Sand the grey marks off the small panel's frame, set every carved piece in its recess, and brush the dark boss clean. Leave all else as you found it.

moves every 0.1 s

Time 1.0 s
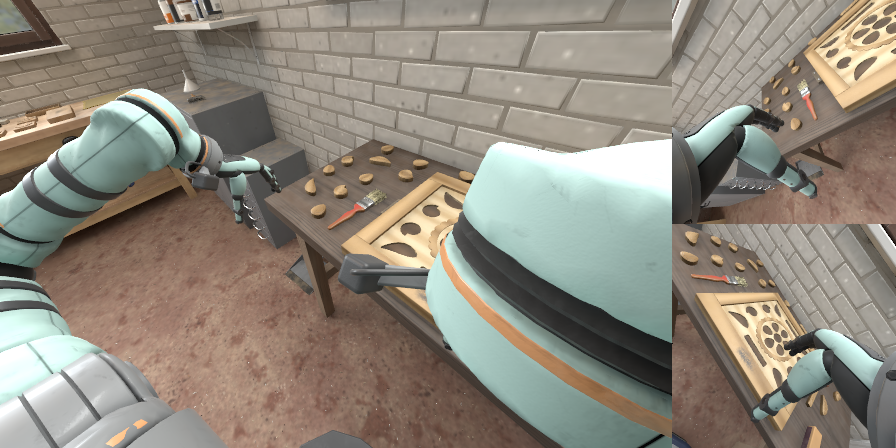C544 R525562281500600500552500586081t513490603i518589604m503590605e584502243 L454569338500600500448500414081t513510603i518411604m503411605e379553289 E532534

R500499498 L500498498
E490502
E464507
E432513
R501498499 E406518
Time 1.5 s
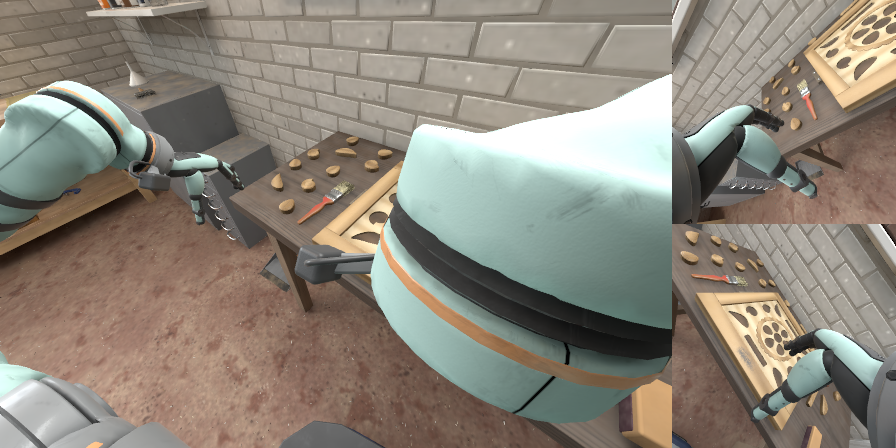C547 R515561285500600500535500594081t513490603i518589604m503590605e579501258 L435568328500600500465500406081t513510603i518411604m503411605e370552267 E522536

E398520
E412518
E442512
hold
hold
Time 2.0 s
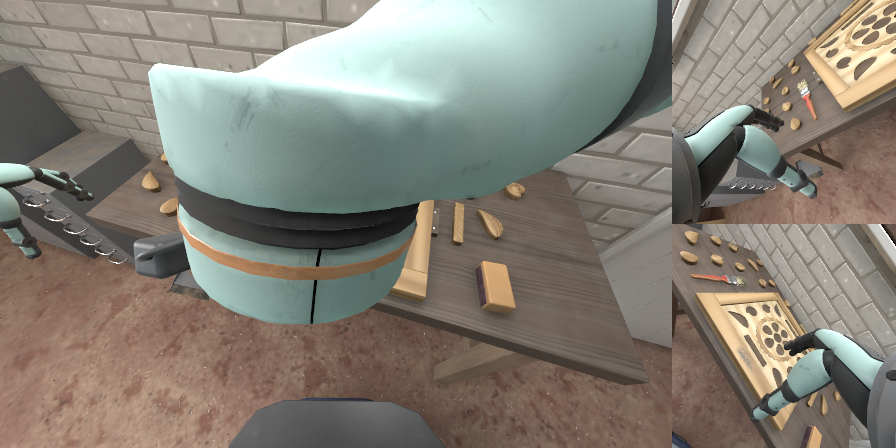C552 R493559288500600500500500600081t513490603i518589604m503590605e563499285 L402566299500600500500500400081t513510603i518411604m503411605e364551219 E500540

hold
hold
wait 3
B502507493
B506519481
B510533468
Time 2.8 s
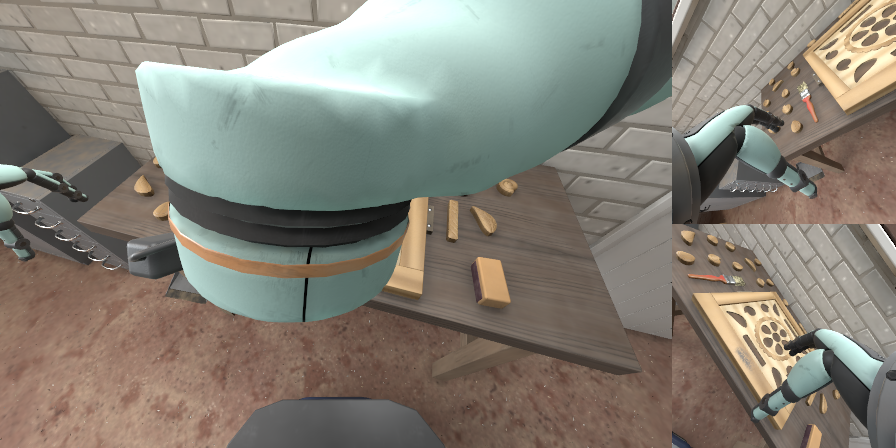C552 R492559288499600500499500600081t513490603i518589604m503590605e560499287 L401566299500600500501500400081t513510603i518411604m503411605e361551219 E500540

L494502502 B513544458
B516551450
B517553447
B517552448
B515546454
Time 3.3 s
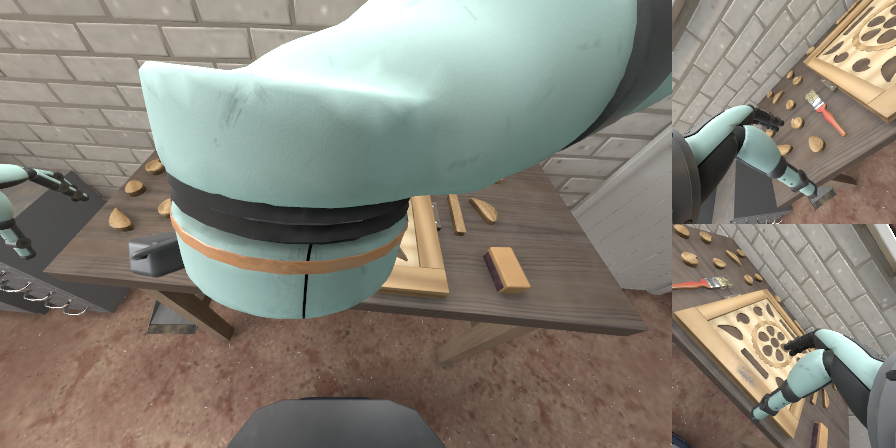C552 R492559288501600500499500600081t513490603i518589604m503590605e564499286 L402567299501600500501500400081t513510603i518411604m503411605e365550219 E500540

B512536464
B508524476
B503511489
hold
hold
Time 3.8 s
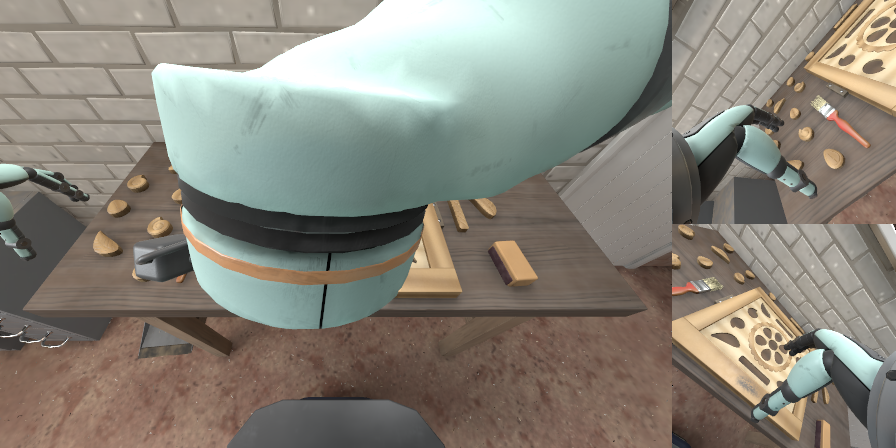C552 R493559287500600500499500600081t513490603i518589604m503590605e564499285 L403566299500600500501500400081t513510603i518411604m503411605e365550218 E500540

hold
hold
hold
hold
hold
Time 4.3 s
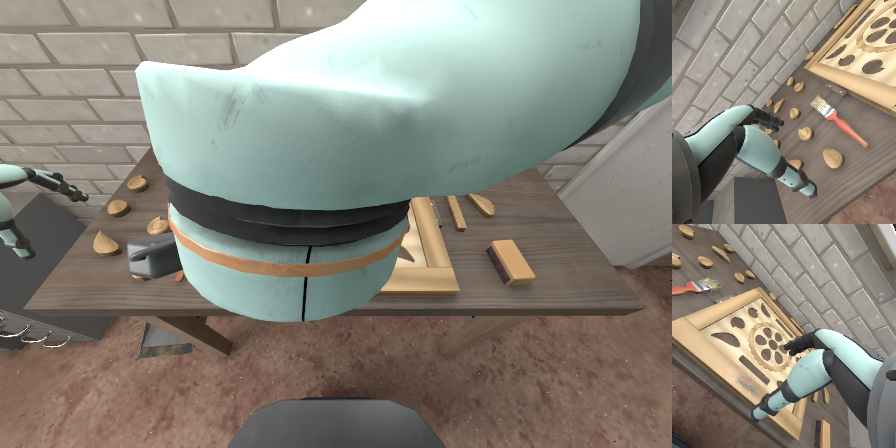C552 R492559288500600500499500600081t513490603i518589604m503590605e563499285 L402567299500600500501500400081t513510603i518411604m503411605e364550218 E500540

hold
hold
R501500498498500500500
R501503496495500500500
R503505494492500501500e505505503
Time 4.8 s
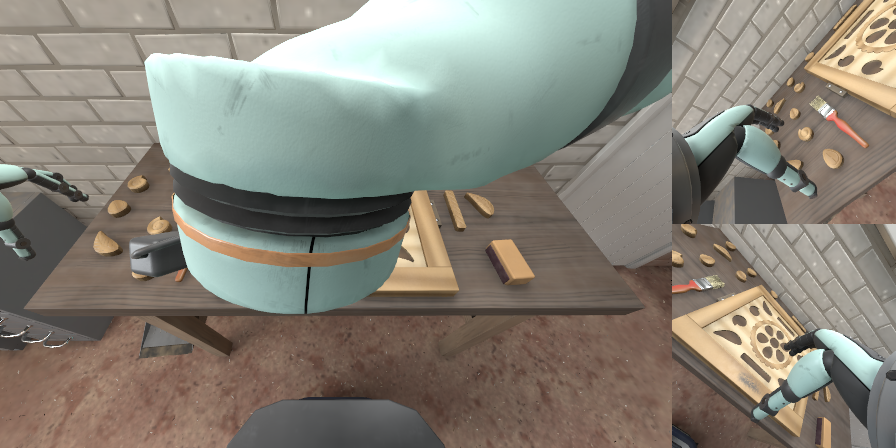C552 R492560287500600496499504600081t513490603i518589604m503590605e563500287 L402566299500600500501500400081t513510603i518411604m503411605e364550218 E500540

R505506491489500502500e509506503
R505508487486500502500e510507504
R505509484482500503500e512510505
R504508481478500505500e515513506
R502506478475501507500e518516507
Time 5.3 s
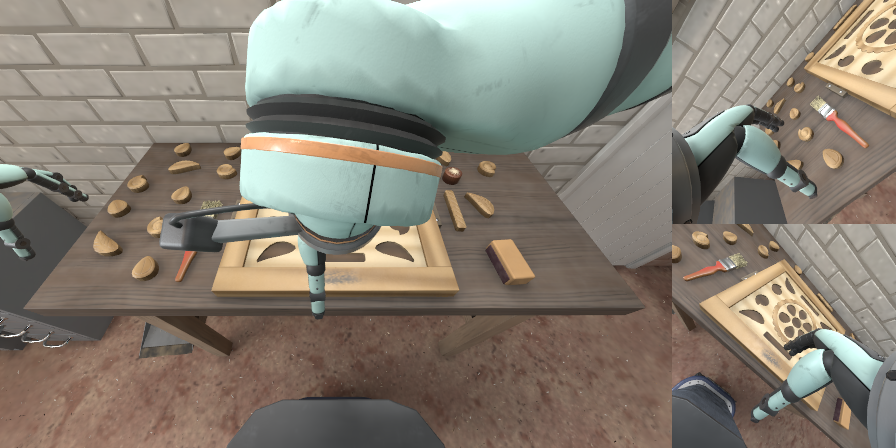C552 R494565279495594466498534594081t513490603i518589604m503590605e569504289 L402566299500600500501500400081t513510603i518411604m503411605e364550218 E500540

R501502476472502509500e520517506
R500497474470504511500e521519505
R497491473468506514500e524520504
R494484476465508517500e525523503
R492475481463511519500e526524501
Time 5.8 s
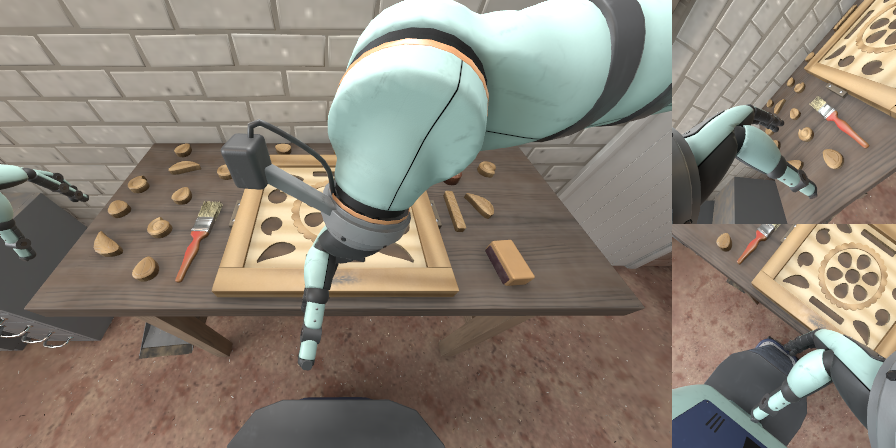C552 R492561264472555422491580560081t513490603i518589604m503590605e581515291 L402566299500600500501500400081t513510603i518411604m503411605e364551218 E500540

R490467490462515521500e527526500
R490460502461519522500e529526497
R492456515461523522500e529526494
R495455532460527522500e530528492
R500458549460531520500e529525489
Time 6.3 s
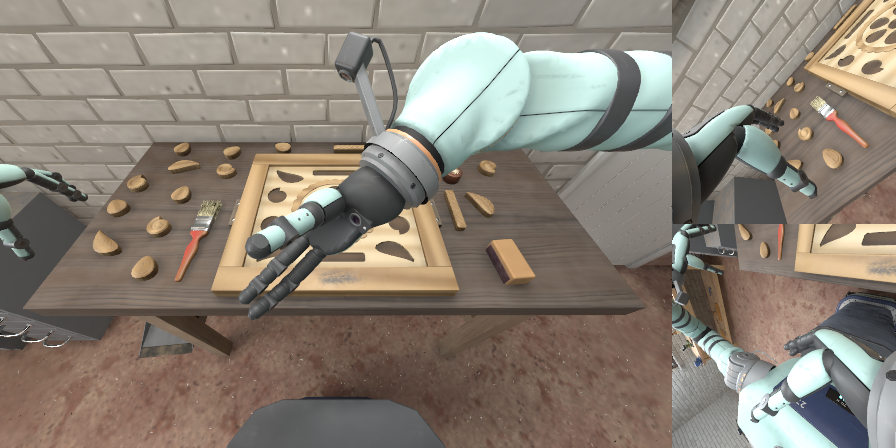C552 R485537269433475430465594501081t513490603i518589604m503590605e597527288 L402566299500600500501500400081t513510603i518411604m503411605e364551218 E500540

R509467563460535518500e529526486
R519479575459538515500e529524483
R530495583458539511500e528524481
R541513584458540507500e526522479
R551531580458539503500e524517477
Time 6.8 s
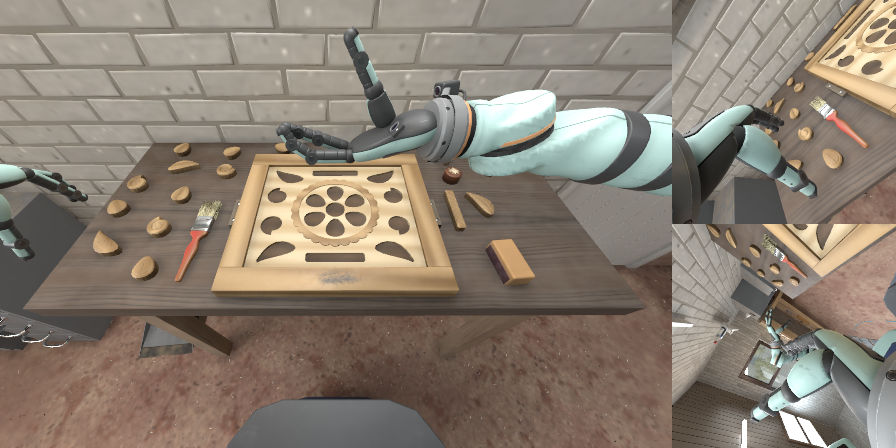C552 R496529314426437524433569473081t513490603i518589604m503590605e612539279 L402566299500600500501500400081t513510603i518411604m503411605e364551218 E500540

R559547570457537500500e522514476
R564559555456535497500e520512475
R569567541454533496500e517510476
R573566531452533497500e515510478
R576561520451533499500e512510481
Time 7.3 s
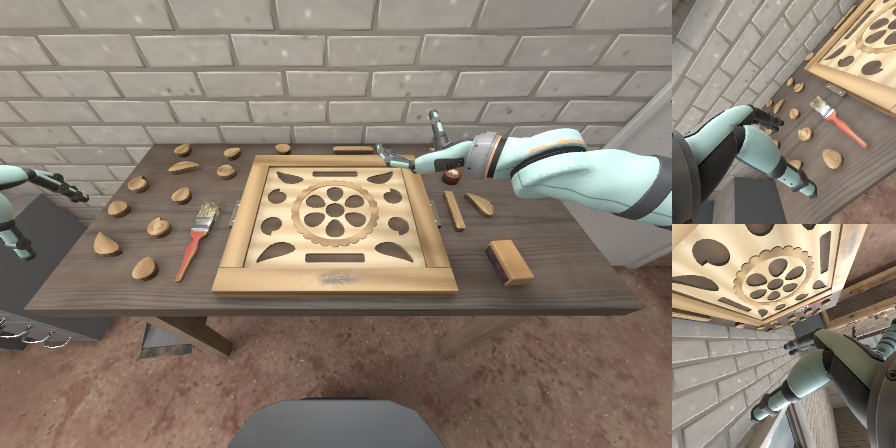C552 R533564346467497594417548472081t513490603i518589604m503590605e623545265 L402566299500600500501500400081t513510603i518411604m503411605e363551218 E500540

R573555506451531500500e510509483
R565548490453527502500e508507484
R556539476456523503500e507505485
R547530467459519504500e507505485 L500499498
R538521464462516505500e505503488
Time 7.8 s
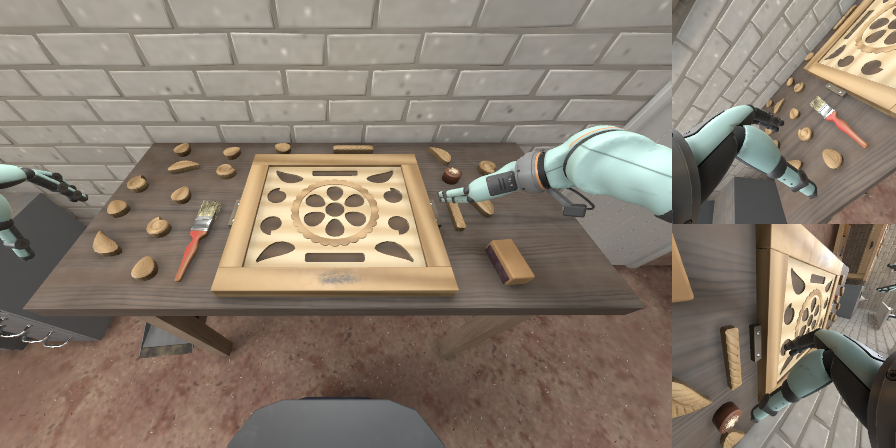C552 R568591338507573568405525483081t513490603i518589604m503590605e628548255 L401566299500600500501500400081t513510603i518411604m503411605e363551218 E500540

R531513463466512505500e504502489
R525506464470509505500e504502489
R520501467474507505500e503502492
R516497471478504505500e503502492
R513494475482503505500e502501494
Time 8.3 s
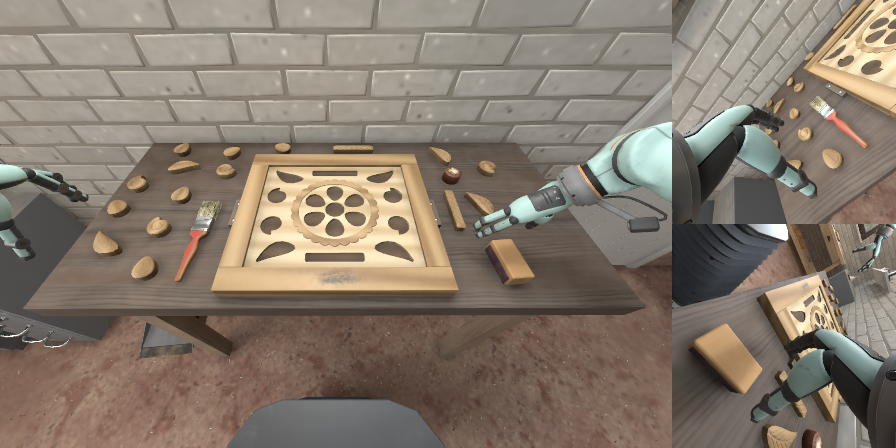C552 R581596318506598519401508489081t513490603i518589604m503590605e630548249 L401566299500600500501500400081t513510603i518411604m503411605e363551218 E500540

R510493479486502504500e501499496
R508494483489501503500e501501497
R506495488492501502500e500502500
R503496492495500502500e500501500
R501497496e500501500
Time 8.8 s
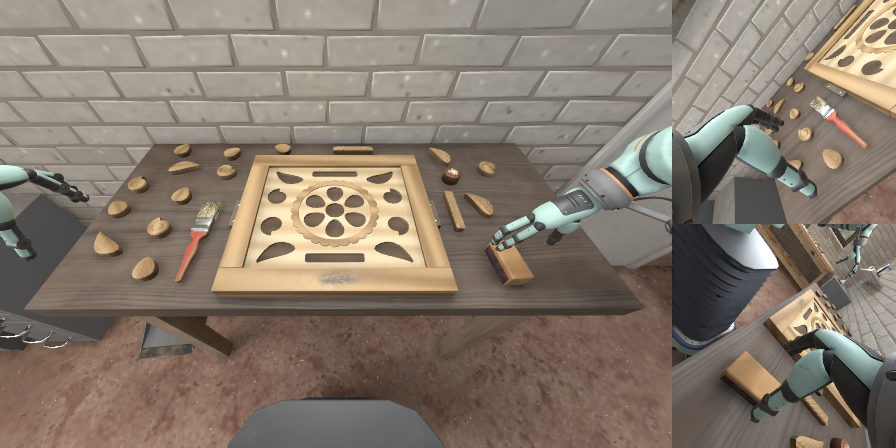C552 R585594310500600501400500491081t513490603i518589604m503590605e631548246 L401567299500600500501500400081t513510603i518411604m503411605e363551218 E500540

R501499498499500500500e500503501
hold
hold
hold
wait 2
R499498498
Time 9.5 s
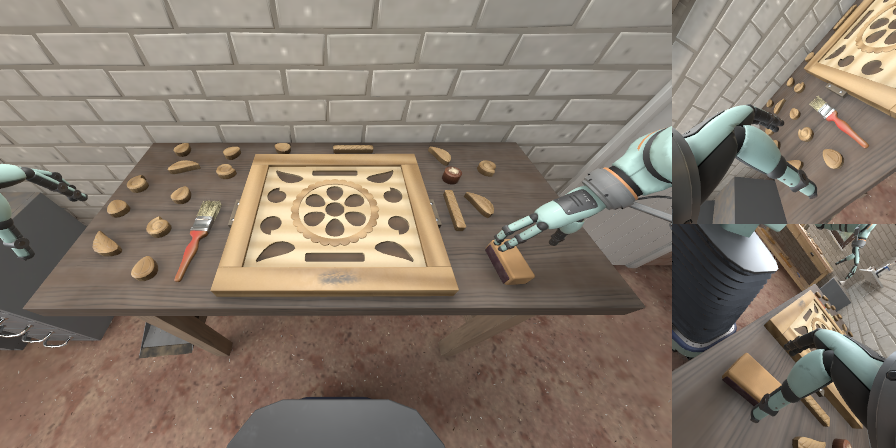C552 R585593310500600500400500491081t513490603i518589604m503590605e631548246 L401566299500600500501500400081t513510603i518411604m503411605e363551218 E500540

hold
R500498498
hold
hold
hold
L502500500499501500500
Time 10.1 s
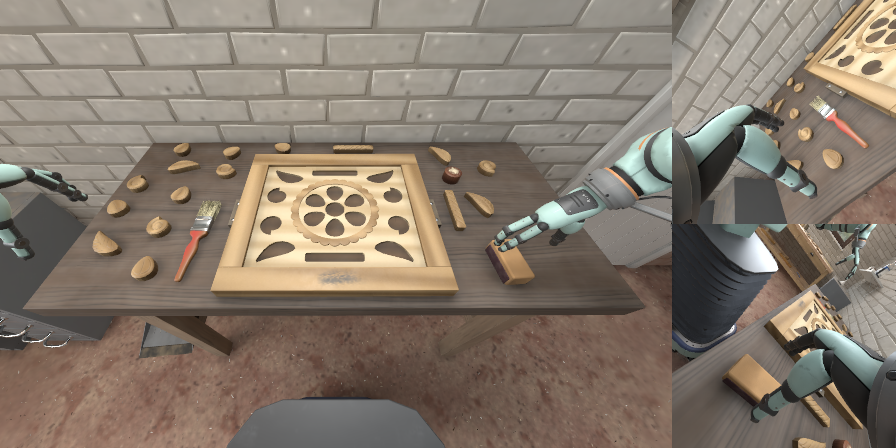C552 R585593309500600500400500491081t513490603i518589604m503590605e631547246 L402566299500600500501500400081t513510603i518411604m503411605e363550218 E500540

L505504502498504499500
L509509504496509497500
L514513507494512496500
L516517509493514496500e501491516
L516520510493516495500e502490518
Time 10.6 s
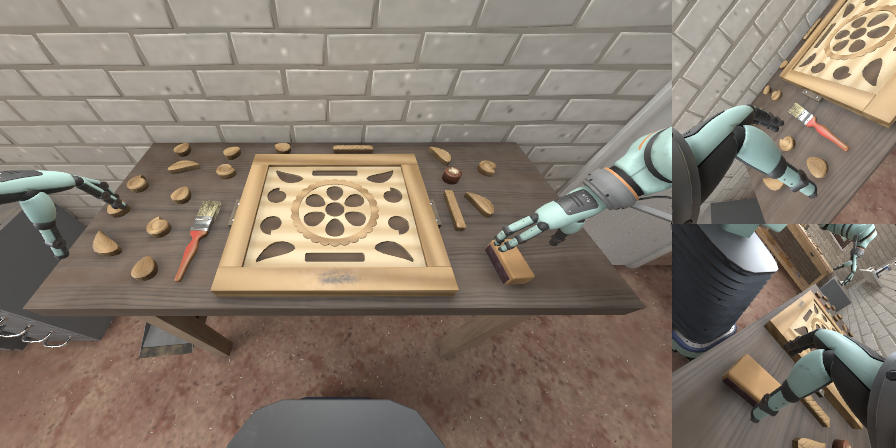C552 R585593309500600500400500491081t513490603i518589604m503590605e631547246 L409574303505599488480490403081t513510603i518411604m503411605e364547223 E500540

L513522512493517493500e502488517
L508522513495515493500e503484515
L500522514497512494500e504481514
L491521515500508495500e505480511
L480519516503504497500e505479507
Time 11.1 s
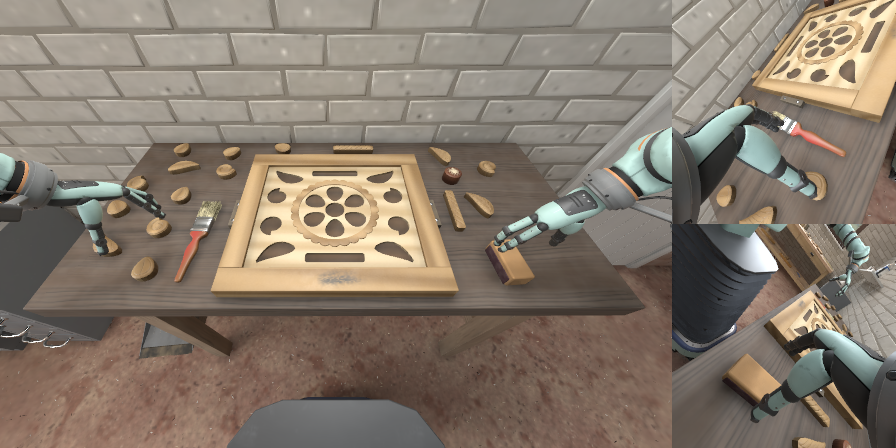C552 R585593309500600500400500491081t513490603i518589604m503590605e631547245 L409587311512597480457487411081t513510603i518411604m503410605e365537231 E500540

L470517516505501499500e505481505
L461512514507498502500e505481501
L455509511508495504500e504483498
L453506507508494506500
L455503503508494507500
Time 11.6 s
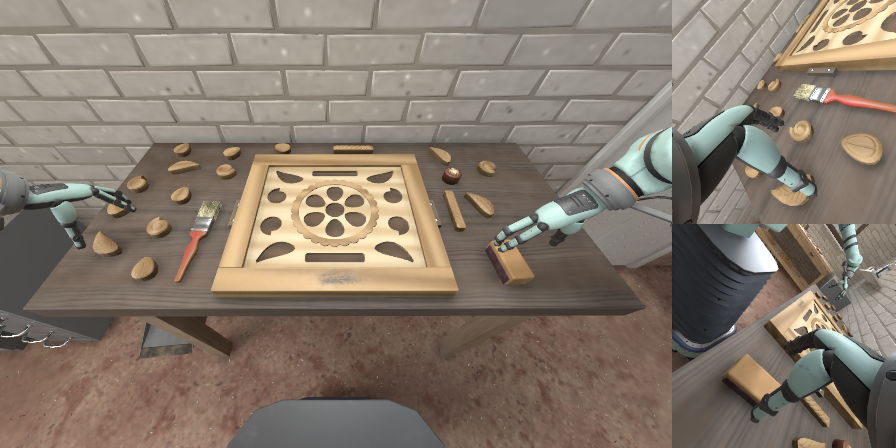C552 R585593309500600500400500491081t513490603i518589604m503590605e631547245 L386593319507600494463497407081t513510603i518411604m503410605e368527231 E500540

L461501500506495507500
L470499499504496506500
L482499498503497504500e500499497
L493499498
hold
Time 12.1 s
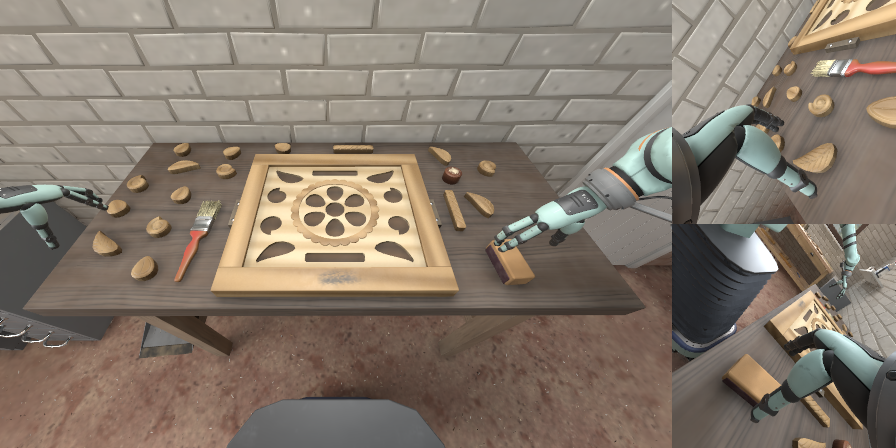C552 R585593309500600500400500491081t513490603i518589604m503590605e631547245 L374593319500600500469500405081t513510603i518411604m503410605e369524229 E500540

hold
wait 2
L501498498
L501497497
hold
hold
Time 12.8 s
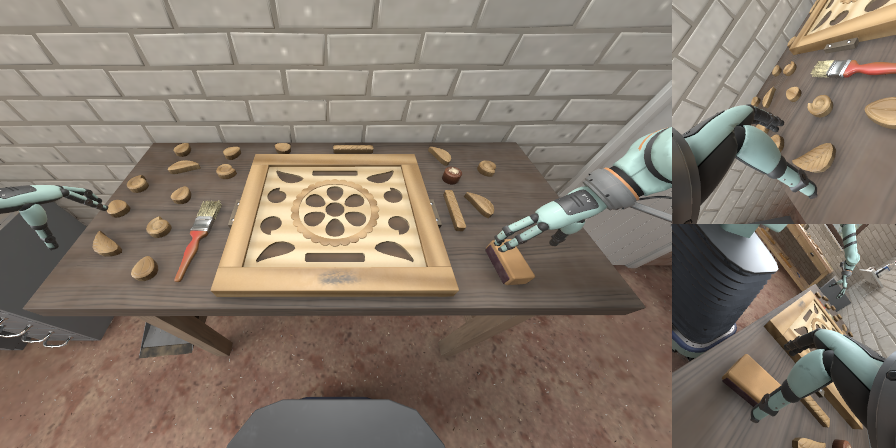C552 R585593309500600500400500491081t513490603i518589604m503590605e631547246 L374593318500600500469500405081t513510603i518411604m503410605e370523229 E500540

R500504499t500501501i500499501m500498500 L500502499t500499500i500501500m500502500
R500510499500501500500t500505501i500495501m500495500 L499506499t500495501i500505501m500505500
R500512499t500504501i500495501m500495500 L499508498t500496501i500506501
R500511499t500508501i500496500m500495500 L500508498t500492501i500507501m500505500
R501511499501501500500i500500499m500495500 L500507498i500506500m500505500
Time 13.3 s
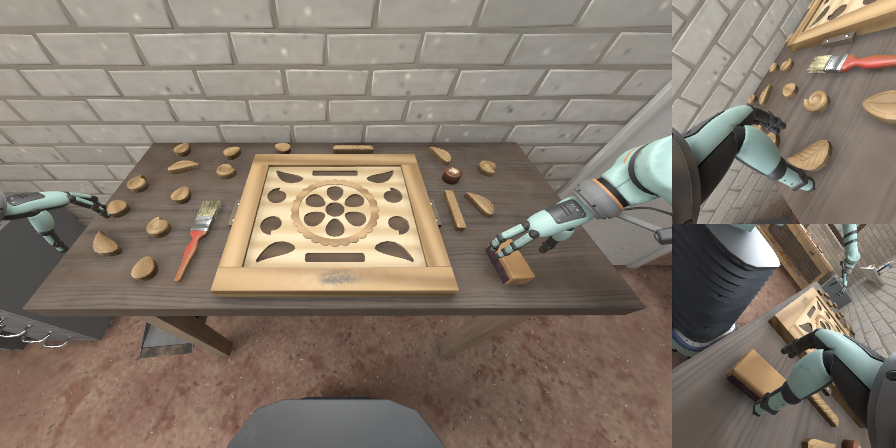C552 R585599309500600500400500492073t513496605i517580607m503584605e631550245 L374597318500600500469500405074t513504605i518419606m504416605e369525229 E500540

R501511499i500502499m500495500 L500507498t500495500m500505500
R500509499t500504500i500503498m500495500 L500508499t500496500i500504500m500505500
R500507499t500504500i500503498m500495500 L500508499t500496500i500505500m500505500
R500507499t500504500i500505498m500495500 L499507498t500495500i500505500m500505500
R500507499t500504500i500508498m500495500 L499507498500500499500i500504500m500505500
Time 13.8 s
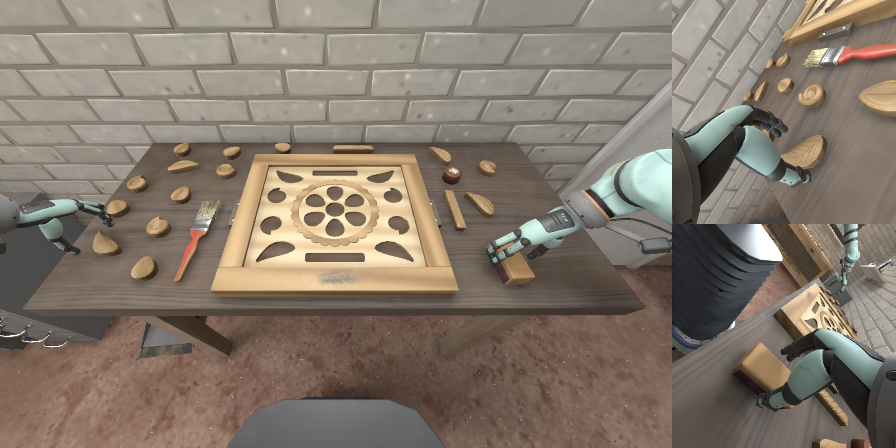C552 R585605309500600500400500493063t513503605i517580607m504576605e631553245 L374602318500600500469500405059t513497605i518426605m504424605e368527230 E500540

R501507499t500504500m500495500 L500507499t500496500i500505500m500505500
R500506499t500504500m500495500 L500508499t500496500i500505500m500505500
R500505499t500503500m500495500 L500508499t500496500i500505500m500505500
R500504499t500503500m500495500 L500507499t500496500i500505500m500505500
R500502499t500503500m500495500 L500507498t500496500i500505500m500505500
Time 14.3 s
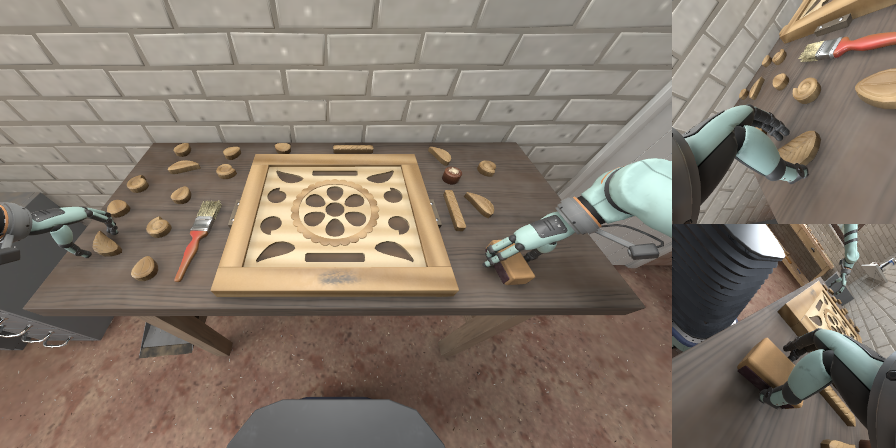C552 R585608309500600500400500492058t513508605i517587605m504569605e631555245 L374607318501600500469500405047t513491605i518433605m504431605e367531231 E500540

R501500499t500503500m500495500 L500507498t500496500i500505500m500505500
Rt500503500m500495500 L500505499t500496500i500505500m500505500
Rt500503500m500498500 L500502499t500496500i500505500m500505500
R500499499t500502500i500498501 L500500499t500496500i500505500m500505500
Rt500507499i500495501m500498499 Lt500496500i500505500m500505500
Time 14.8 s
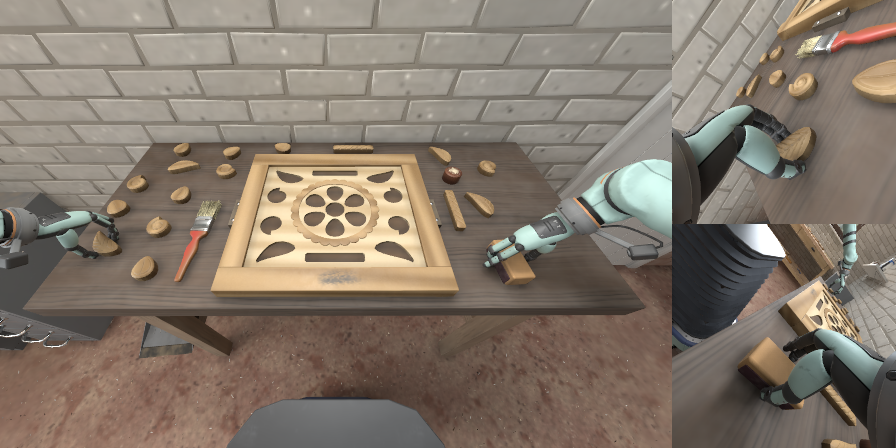C552 R585609309500600500400500493054t513509605i517586605m504566605e631555246 L374610318501600500469500405034t513486605i518441605m504439605e367533232 E500540

Rt500512499i500492502m500496499 Lt500495500i500505500m500505500
Rt500512499i500493502m500495499 Lt500499500i500501500m500501500
Rt500512498i500493501m500492498 Lt500494499i500503499m500501499
Rm500491498 Lt500488498i500506498m500503499
R500498499 Lt501485497i500509497m500504498
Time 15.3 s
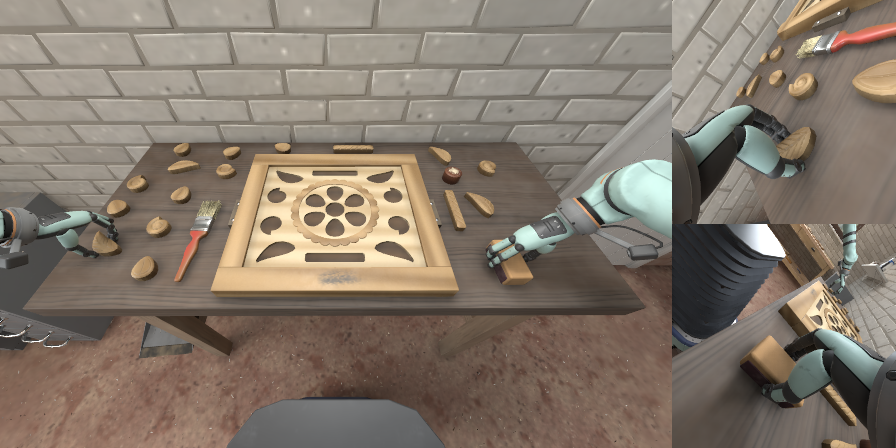C552 R585609309500600500400500493045t514514604i517575607m503567605e631555246 L374610318501600500469500405031t513485605i518443605m504440605e367533232 E500540

R500495499t499510499i500499500m501490498 L500496498m500505499
R500491499i500499500m501489498 L500491498t501485497i500509498m500506498
R499485498 L501484499
R495479498500499500500 L501479499
R486474497500495500500 L503474498
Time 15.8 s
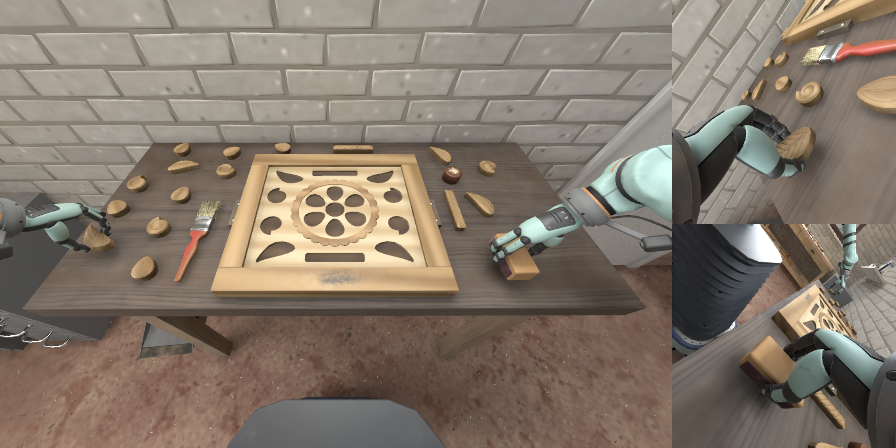C552 R583601309500600500400500491045t514513605i517574607m503566606e631552246 L374603318501600500469500405030t513484604i518443605m504440605e368529231 E500540

R476473496500491500500t498511498 L507472499
R462476494499487500500 L510476499
R450481493499484500500 L513481499
R441487492500481500500 L515487499
R436492490500478501500 L516492499
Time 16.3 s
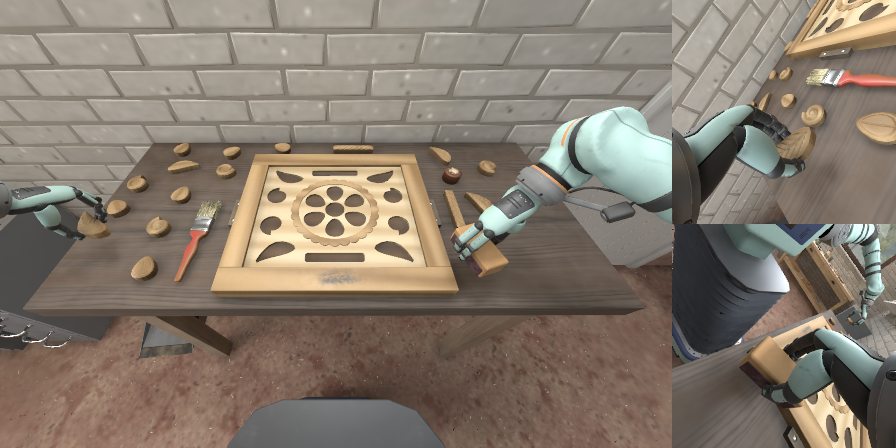C552 R557591305501600500408501461044t513513604i517574607m503566606e625556260 L381593318500600500469500405030t513484604i518443605m504440605e370522229 E500540

R433495490500477501500 L516495499
R433498490500478501500 L515498498
R433500490500478501500 L515499498
R434501490500478501500 L514498498
R438503491500479501500 L513497499
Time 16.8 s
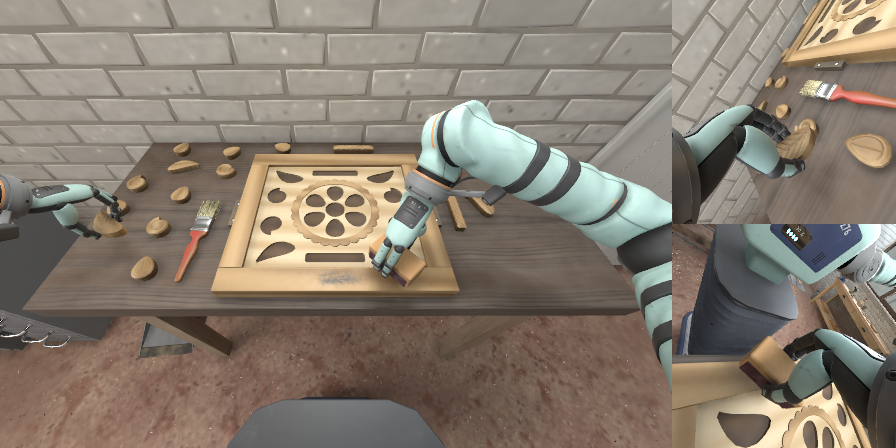C552 R520592300501600500433501426044t513513604i517574607m503567606e601563287 L389592318501600500469500405030t513484604i518443605m504440605e370522229 E500540

R443505491500481501500 L512498498
R453507492500485501500 L510498498
R465508494500488501500 L509498498
R478507496500492502500 L507498498
R488506497501496502500 L504498499
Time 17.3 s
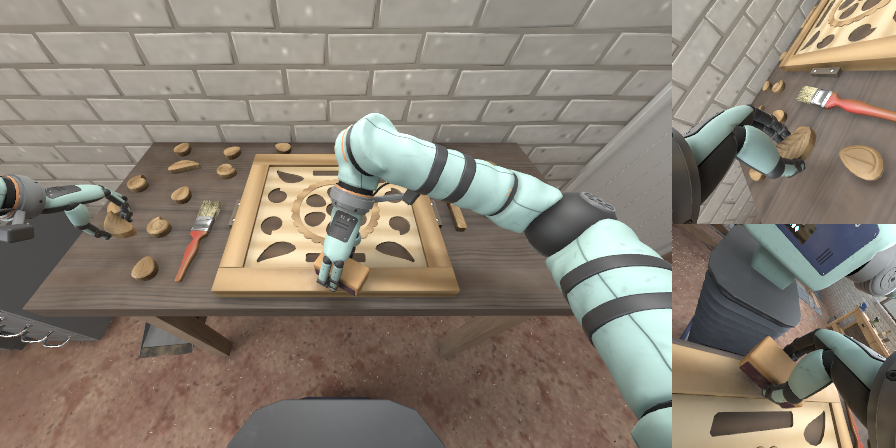C552 R500596297501600500452500412044t513513604i517574607m503567606e577566297 L394593318501600500469500405030t513484604i518443605m504440605e370522229 E500540

R496504498
R500502499500500500500
hold
hold
hold
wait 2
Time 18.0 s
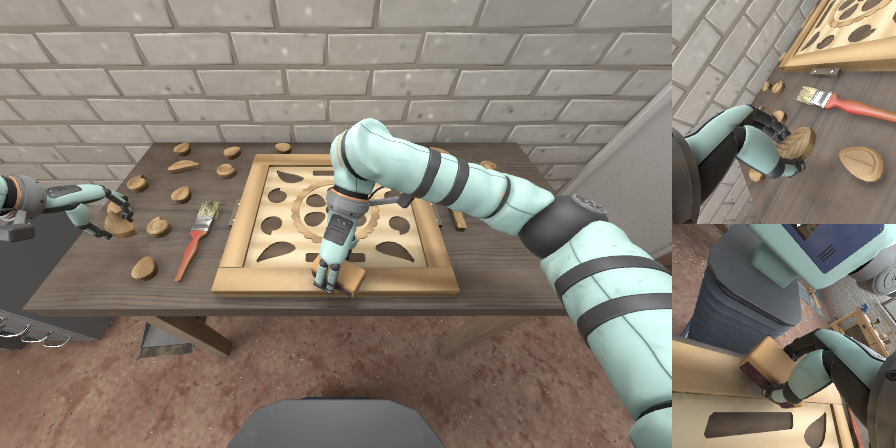C552 R499597297501600500453500412044t513513604i517574607m503567606e575567297 L394593318501600500469500405030t513484604i518443605m504440605e370523229 E500540

R502498500
hold
hold
hold
R501505498t499520496i500493500m500486496
R501511498t500529492i500486499m501483495
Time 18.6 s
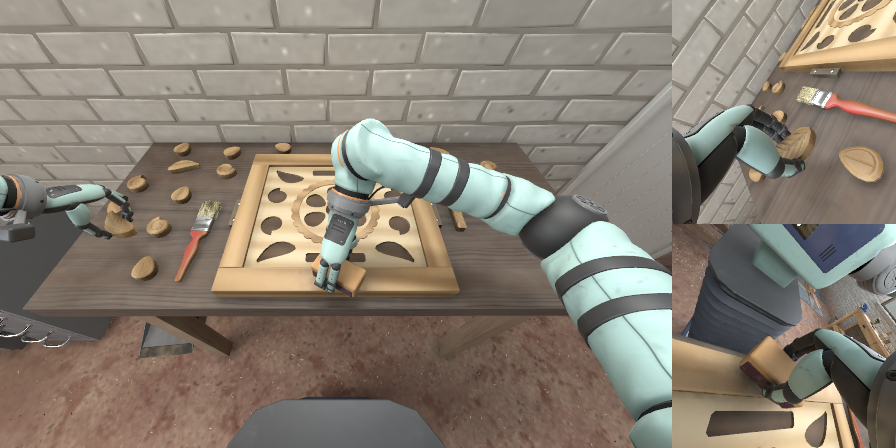C552 R499598297501600500453500412043t513514604i517572607m503567606e575568297 L394593318501600500469500405030t513484604i518443605m504440605e370523229 E500540

R501511498t500529492i500487499m501482495
R505509499t500529491i500490499m501480494
R523504499t501530491
R538504499
R523504499
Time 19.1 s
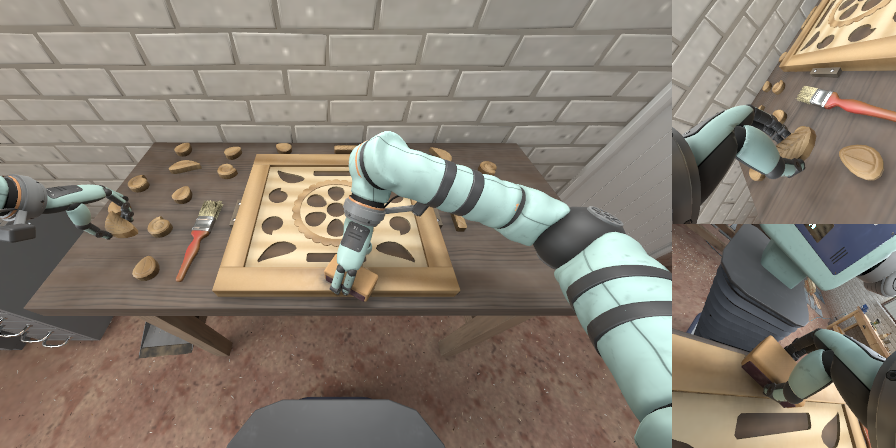C552 R508602297500600500453500412040t512515604i517568607m503567606e584570295 L394593318501600500469500405030t513484604i518443605m504440605e371523230 E500540

R495503500
R466503501
R448503500e451507511
R455503499e458507506
R475503499e478504502
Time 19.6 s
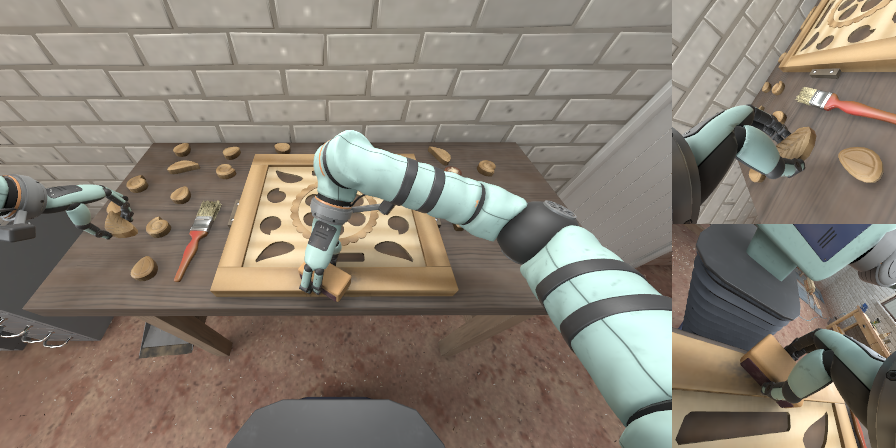C552 R492602297501600499453500412040t516515604i518568607m504566605e567571298 L394593318501600500469500405030t513484604i518443605m504440605e370523230 E500540

R509503499
R538503499t497530491
R552503499 Lt502485497i499510497m500505499
R550503499
R525503499t502529491m501479494
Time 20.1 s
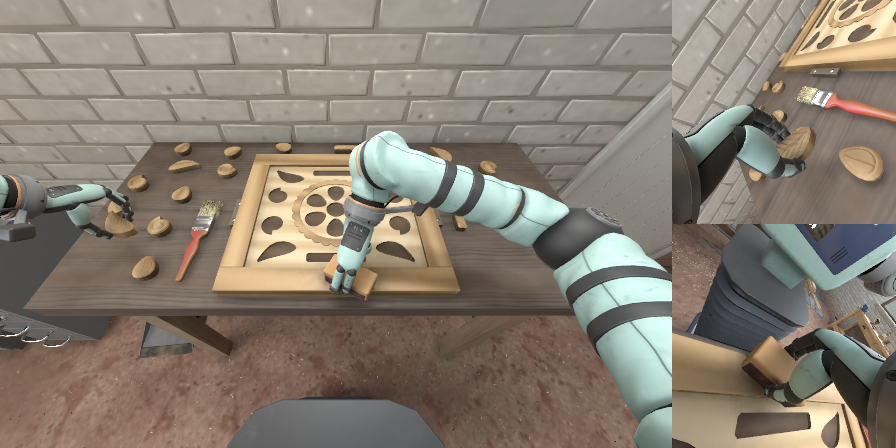C552 R508601297500600500453500412040t511515604i517568607m503568605e583570294 L394592318501600500469500405030t514484605i518443605m504440605e370523230 E500540

R494503500
R465503500
R447503500
R455503499
R476503499
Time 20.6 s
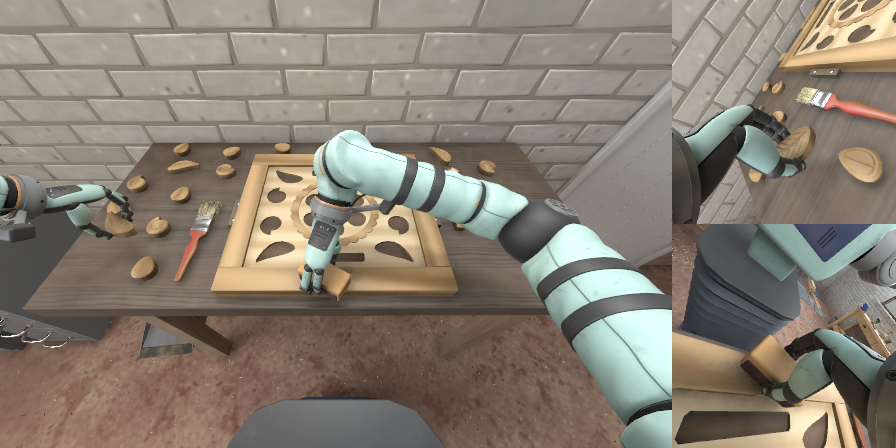C552 R492602297501600500453500412040t514515604i518568607m504567605e568570298 L394593318501600500469500405030t514485605i518443605m504441605e370523230 E500540

R509503499
R538503499
R552503499e545506487
R550503499t503529491
R524503500
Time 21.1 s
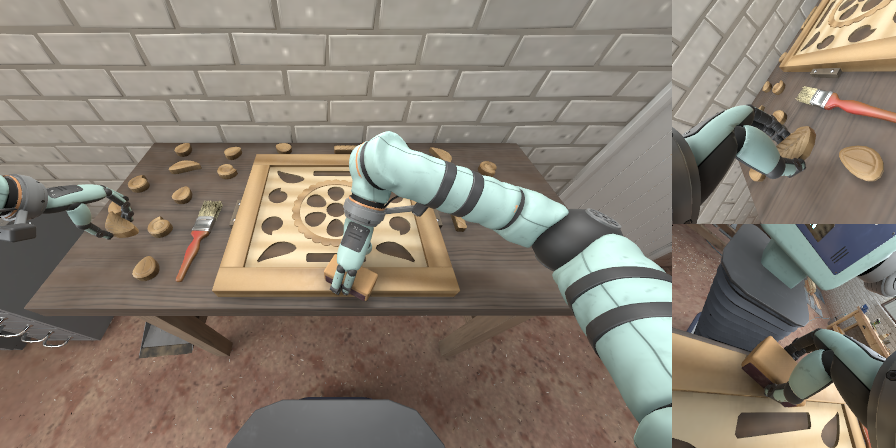C552 R508602297499600500453500412040t511515604i517568607m504567605e583571294 L394593318501600500469500405030t514485605i518443605m504441605e370523230 E500540

R493503500
R465503500 Lt500485497i499509498
R448503499
R455503499
R476503499
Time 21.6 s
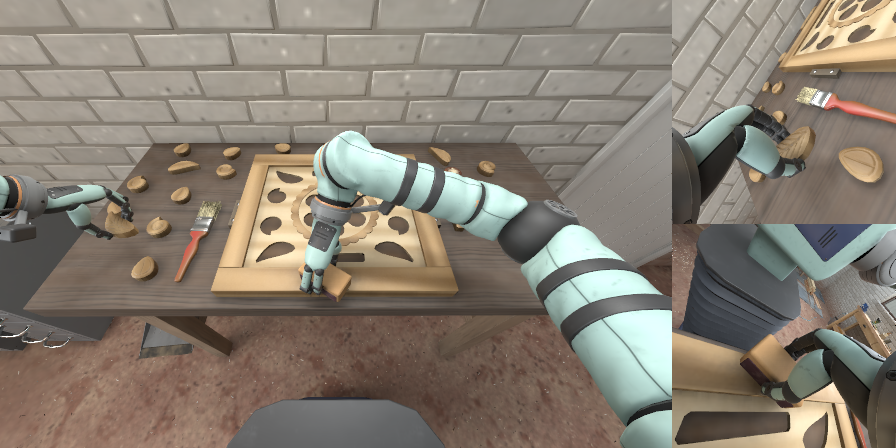C552 R492602297501600500453500412040t516515604i518568607m504566605e567570298 L394593318501600500469500405030t513484604i517443605m503440605e370523230 E500540

R509503499
R538503499
R552503500
R550503499
R522503499
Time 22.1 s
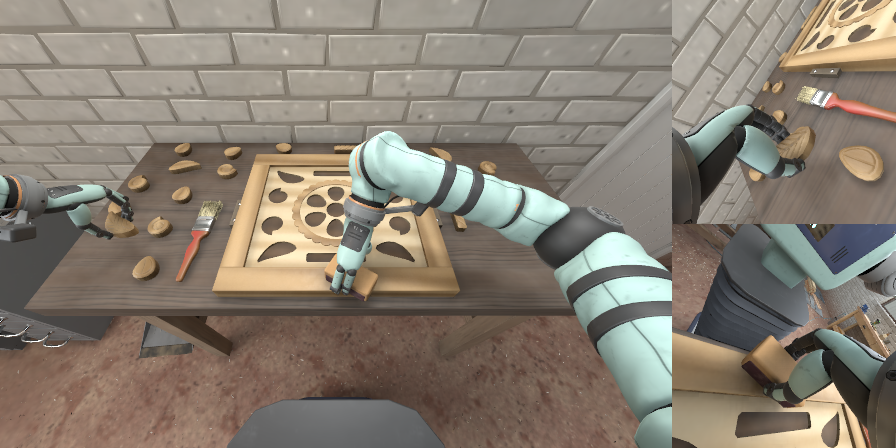C552 R508602297500600500453500412040t513515604i517568607m504567605e583570295 L394593318501600500469500405030t513484604i517443605m503440605e370523230 E500540

R493503500
R488503500
R494503499
hold
Lt499486497
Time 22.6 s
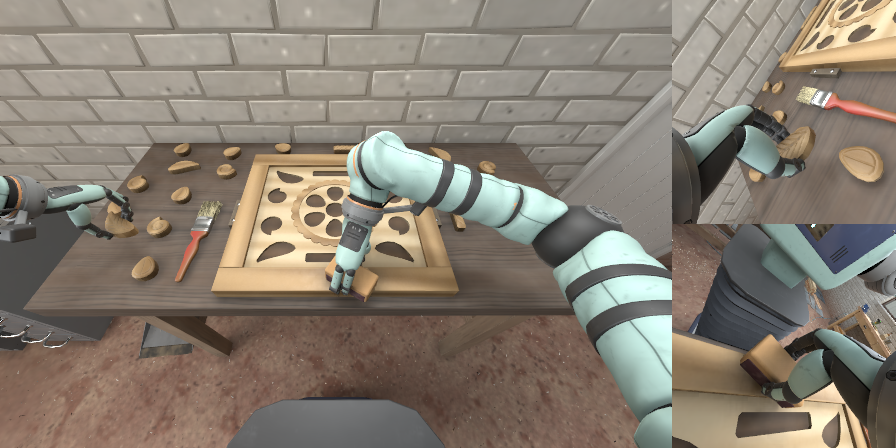C552 R505602297500600500453500412040t515515604i518568607m504566605e581570296 L394593318501600500469500405030t513484604i517443605m503440605e370523230 E500540

Rt498527492i499493499m500483495
R500501500t498523494i499496499m500485496 L504498501
R500498500t497520496i500498500m500486497 L508498504500499500500
R502493500500501500500t497517497i500499500 L513499508
R505487500500502500500t497515497i500500501m500487497e504496499 L520498512500498500500
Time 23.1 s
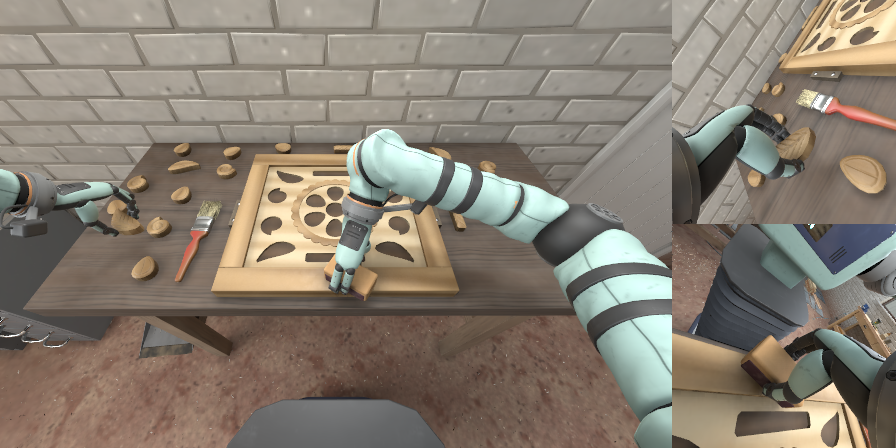C552 R505600297500600500452500412041t513515604i517569607m504567606e581569296 L397593321501600500470500405030t512484604i517443605m503440605e369527231 E500540

R514482500500504500500t498514498 L528497517500497501500
R525481501500508501500t499513498i500501500m501487497 L535498522501497501500
R537484504500513501500m501486497 L541498526501497500500
R548487506500516500500t499512498i500501499m501486496 L545498529500497500500
R556491507500519500500i500501500 L549498532501496500500
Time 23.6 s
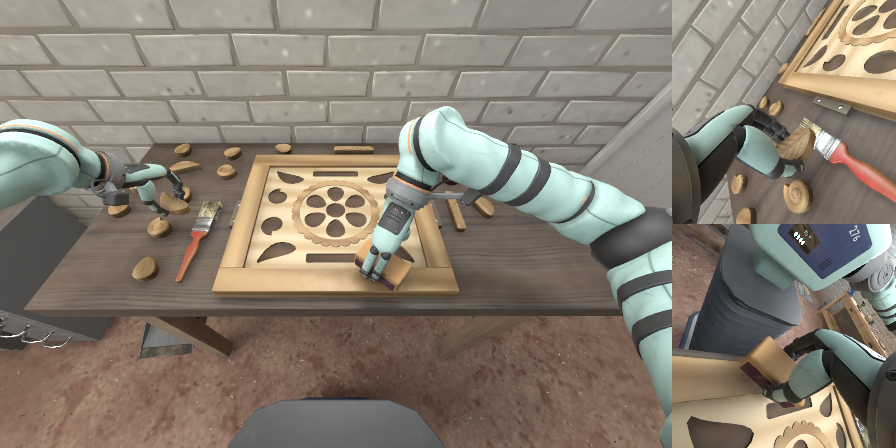C552 R521592300500600501436500423042t512514605i517570607m504567606e598564289 L417593334501600499475499403030t512484604i517443605m503440605e369551250 E500540

R561494507499521500500 L550498533501496500500
R564497507499522499500t500512498i500501500m500487497 L550498532500496500500
R563499507500522499500 L549498532501496500500
R562501508500522500500 L548500532501496500500
R562504508500522500500 L548502532500496500500
